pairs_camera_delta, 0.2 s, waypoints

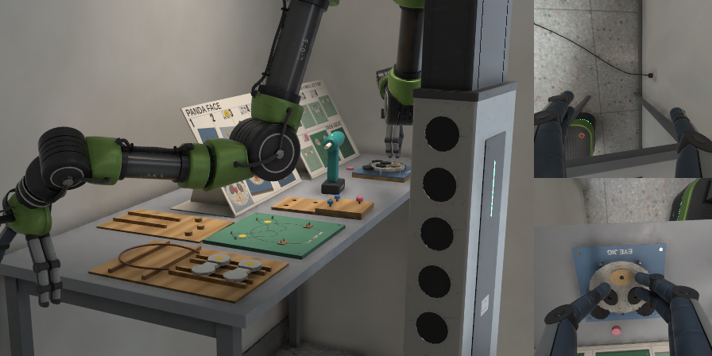R 398 -82 2211, 2 98 18, -41 18 -89, 33, tips 0 -26 146, 12 24 147, -12 24 147. L -404 170 1171, -17 97 19, -81 -24 53, 126, tips 0 75 145, 12 -74 147, -12 -74 147. Base. Camera 495, 0 -97 -23

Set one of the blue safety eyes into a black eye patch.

R: position x=-1 y=-3 z=+0 rotation rx=-0.1 ry=+0.0 rz=+0.0 grip=+1 thumb thumb_x=+0 thumb_y=+0 thumb_z=+0 index index_x=+0 index_y=+0 index_z=+0 middle middle_x=+0 middle_y=+0 middle_z=+0 | L: position x=+0 y=+0 z=+0 | base forward=+0 left=+0 turn_left=+0.0
